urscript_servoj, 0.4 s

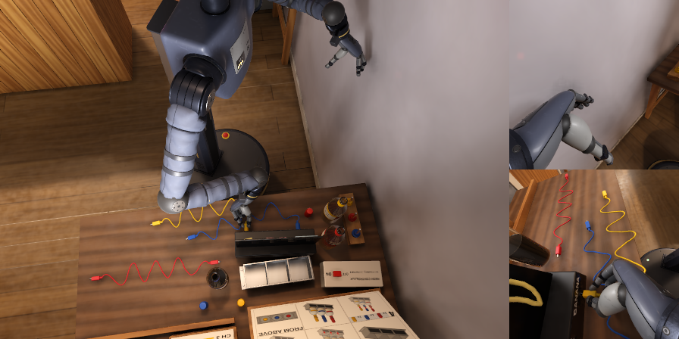R joints -3 49 -46 107 13 -100 -120, 285 -410 43, 50 -58 -65, -85 -18 -49, 2, tips 13 33 123, 16 56 125, 7 45 62, -10 43 56, -22 42 50. L joints 17 43 -18 135 35 -96 56, 439 216 298, -4 -20 -98, -98 -16 7, 96, tips 15 12 123, 21 -106 124, 4 -106 125, -13 -107 122, -28 -104 102. Torso joints 924. Base. Camera 386 -649 1350, -10 33 -94, 94 35 2
servoj([-0.0444, 0.8533, -0.7972, 1.8740, 0.2300, -1.7469, -2.1023]) # right
rq_move(250) # right
set_thumb([0.013, 0.033, 0.123]) # right
set_index([0.016, 0.056, 0.125]) # right
set_middle([0.007, 0.045, 0.062]) # right
set_ring([-0.010, 0.043, 0.056]) # right
set_little([-0.022, 0.042, 0.050]) # right
servoj([0.2906, 0.7564, -0.3206, 2.3562, 0.6101, -1.6732, 0.9712]) # left
rq_move(0) # left
set_thumb([0.015, 0.012, 0.123]) # left
set_index([0.021, -0.106, 0.124]) # left
set_middle([0.004, -0.106, 0.125]) # left
set_ring([-0.013, -0.107, 0.122]) # left
set_little([-0.028, -0.104, 0.102]) # left
set_torso([0.924])
set_base([0.000, 0.000, 0.0000])

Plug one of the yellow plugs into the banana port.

servoj([-0.0308, 0.8672, -0.7852, 1.8411, 0.2387, -1.7286, -2.1144]) # right
rq_move(255) # right
set_thumb([0.019, 0.060, 0.112]) # right
set_index([0.022, 0.028, 0.111]) # right
set_ring([-0.011, 0.043, 0.055]) # right
servoj([0.2986, 0.7505, -0.3289, 2.3531, 0.6055, -1.6786, 0.9722]) # left
set_base([0.000, 0.000, -0.0002])
